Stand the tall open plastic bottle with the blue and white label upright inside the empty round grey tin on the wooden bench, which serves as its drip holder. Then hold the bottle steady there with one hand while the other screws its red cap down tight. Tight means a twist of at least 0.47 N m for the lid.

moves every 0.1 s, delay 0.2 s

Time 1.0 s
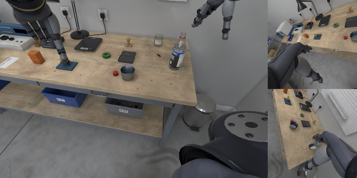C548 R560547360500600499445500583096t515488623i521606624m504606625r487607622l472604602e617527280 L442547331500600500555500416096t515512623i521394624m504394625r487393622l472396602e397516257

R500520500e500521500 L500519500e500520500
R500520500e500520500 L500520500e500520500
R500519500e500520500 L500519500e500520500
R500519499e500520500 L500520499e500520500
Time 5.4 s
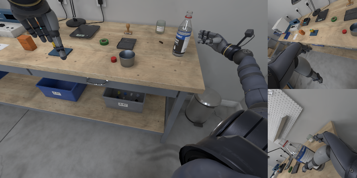C548 R586582418408500539539500592096t515488623i521606624m504606625r487607622l472604602e601590300 L442545331500600500555500416096t515512623i521394624m504394625r487393622l472396602e397516256

hold
R496501503t500505501i500495501m500495500r500495500l500497502
R488502508
R480503512i500494501m500495500r500495500l500497502
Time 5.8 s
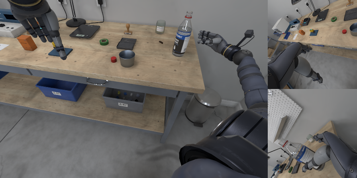C548 R586582418408500539539500592096t515488623i521606624m504606625r487607622l472604602e601591300 L442545331500600500555500416096t515512623i521394624m504394625r487393622l472396602e397516257

R473504514t500504501i500498500m500499500r500497500l500497502
R471503514t500511502i500495501m500498500
R471500513t500504501i500499500m500499500e492500509
R475499511t500508501i500496501m500497500r500499500e494499508
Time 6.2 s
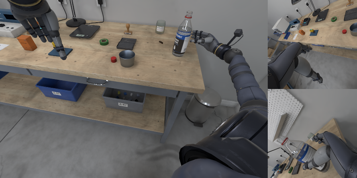C548 R577584423408500539539500592091t515494624i521599625m504601625r488601622l472600605e597592304 L442545331500600500555500416096t515512623i521394624m504394625r487393622l472396602e397516257

R480499508t500495499i500502500m500498500e495500506
R488500505m500499500e496501504
R495500502e498500501
R499500500
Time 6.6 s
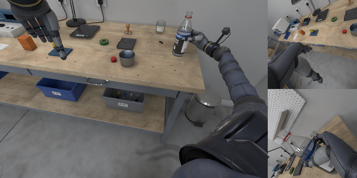C548 R567584428408500539539500592084t515499625i521597626m504599625r488599622l472599605e594592307 L442545331500600500555500416096t515512623i521394624m504394625r487393622l472396602e397516257

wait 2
Rt500504500i500497500m500495500r500495500l500498501
hold
Rm500495500r500495500
Rt500503499i500497499m500495500r500495500l501497501
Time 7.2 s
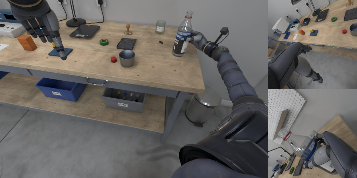C548 R566584428408500539539500592088t515496625i521598626m504598625r488598622l472599605e594592308 L442546331500600500555500416096t515512623i521394624m504394625r487393622l472396602e397516257

Rt500503500m500495500r500495500
Rt500504500i500497500m500495500r500495500
Rt500505500i500495500m500495500r500495500l500495502
Rt500501500i500494500m500495500r500495500l500488502
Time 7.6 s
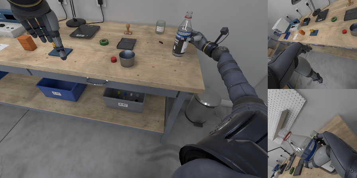C548 R566584428408500539539500592077t515501624i521594625m504591625r488591622l472595607e594592308 L442546331500600500555500416096t515512623i521394624m504394625r487393622l472396602e397516257

Rt500499500i500496500m500495500r500495500
Ri500495500m500501500r499500500
Ri500495500m500501500r500501500l500501500
hold
